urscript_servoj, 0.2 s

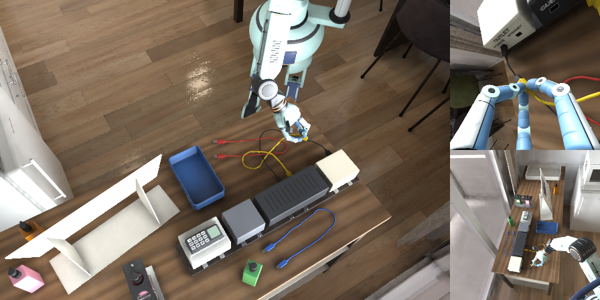R joints -1 38 104 64 45 45, 496 168 71, 8 64 -76, -10 -76 -65, 7, tips 0 -8 143, 14 5 145, -12 4 144. Torso joints 280. Base. Camera 1274 105 1190, -49 -14 -86, -28 96 0
servoj([-0.0135, 0.6579, 1.8228, 1.1228, 0.7878, 0.7885])
rq_move(242)
set_thumb([0.000, -0.008, 0.143])
set_index([0.014, 0.005, 0.145])
set_middle([-0.012, 0.004, 0.144])
set_torso([0.280])
set_base([0.000, 0.000, 0.0000])

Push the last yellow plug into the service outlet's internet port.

servoj([-0.0724, 0.6152, 1.9477, 1.4795, 0.5995, 0.7296])
rq_move(255)
set_thumb([0.000, -0.007, 0.143])
set_index([0.005, 0.003, 0.141])
set_middle([-0.005, 0.002, 0.141])
